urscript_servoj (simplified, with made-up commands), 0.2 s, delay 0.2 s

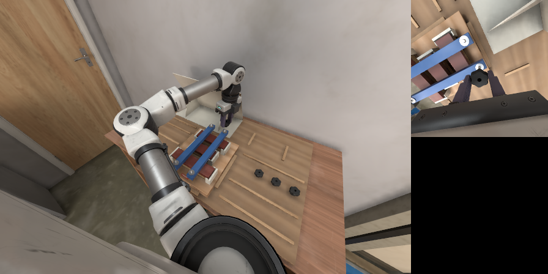R joints -60 99 81 97 80 98 81, 748 92 173, 0 0 -100, 87 -49 0, 37. Torso joints 617. Base. Camera 246 26 589, 66 22 -72, 32 -95 0
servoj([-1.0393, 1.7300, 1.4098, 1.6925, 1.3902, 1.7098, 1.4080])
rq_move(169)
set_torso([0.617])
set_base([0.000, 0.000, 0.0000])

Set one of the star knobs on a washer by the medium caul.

servoj([-1.0403, 1.7067, 1.4402, 1.7091, 1.4196, 1.6847, 1.4018])
rq_move(191)
set_base([0.000, 0.000, -0.0001])
